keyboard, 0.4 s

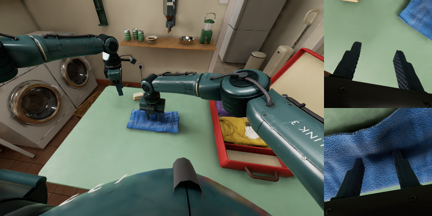R -43 477 393, -1 100 1, 99 1 -15, 44. L -205 368 486, -1 100 0, 22 0 -98, 50. Base. Head 9 46. Camera 506, 0 72 70, 100 0 0

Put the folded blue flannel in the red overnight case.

R> f3
